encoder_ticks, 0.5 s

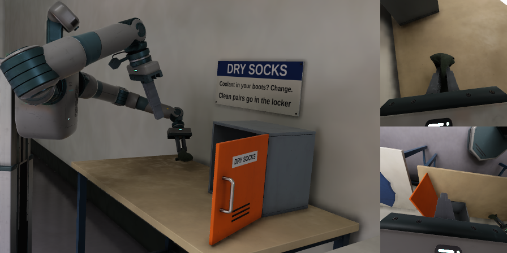R joints 110 77 -79 130 -77 89 -154, 475 -351 1184, 35 19 -92, -50 87 -1, 0. L joints 62 72 -76 75 -58 66 -83, 593 512 874, 18 -56 -81, -96 -29 -1, 16. Torso joints 729. Base. Camera 508 -1552 1308, 5 99 -13, 100 -5 6
3304,2922,1148,3525,1172,3059,292,0,2754,2866,1180,2899,1386,2802,1102,16,729,0,0,2048

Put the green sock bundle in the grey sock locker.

3303,2922,1147,3524,1171,3058,292,0,2754,2925,1133,3294,1072,2513,1734,9,729,0,0,2048
